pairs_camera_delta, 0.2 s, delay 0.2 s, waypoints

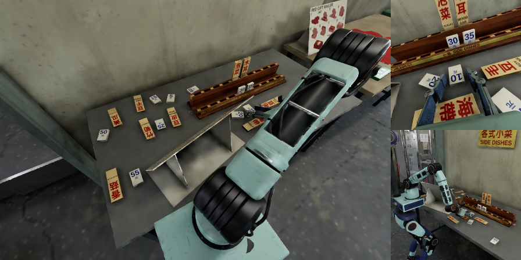R 304 -104 878, -40 -29 87, 88 -37 28, 59. Base. Camera 1460, 0 -60 -80

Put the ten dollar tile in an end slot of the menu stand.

position x=+0 y=+0 z=+0 rotation rx=-0.1 ry=+0.1 rz=-0.7 grip=-29 | base forward=+0 left=+0 turn_left=+0.0
